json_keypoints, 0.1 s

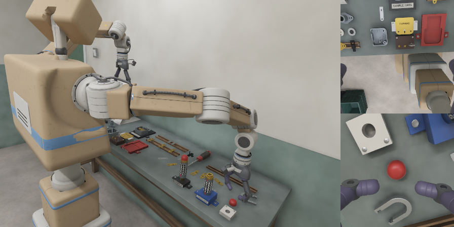R 414 -537 43, 0 0 -100, 39 92 0, 40, tips 0 -28 130, 0 28 131. L 399 204 327, 0 0 -100, 0 -100 0, 126, tips 0 75 146, 0 -74 147. Base. Camera -252 -782 569, 70 64 -32, 69 -72 7
{"right": {"points": [414.1, -536.5, 162.8, 402.5, -564.3, 42.8, 425.7, -509.1, 42.7], "thumb": [0.0, -28.5, 130.2], "index": [0.0, 28.0, 131.2]}, "left": {"points": [399.5, 203.9, 447.4, 399.3, 131.0, 327.3, 399.4, 277.1, 327.5], "thumb": [0.0, 74.6, 146.0], "index": [0.0, -74.0, 146.6]}, "base": [0.0, 0.0, 0.000]}

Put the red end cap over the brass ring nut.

{"right": {"points": [413.5, -536.5, 138.0, 401.8, -564.3, 18.1, 425.0, -509.0, 18.0], "thumb": [0.0, -28.6, 130.2], "index": [0.0, 27.3, 131.1]}, "left": {"points": [399.6, 203.8, 447.4, 399.4, 130.9, 327.3, 399.4, 277.0, 327.5]}, "base": [-0.1, -0.2, 0.000]}
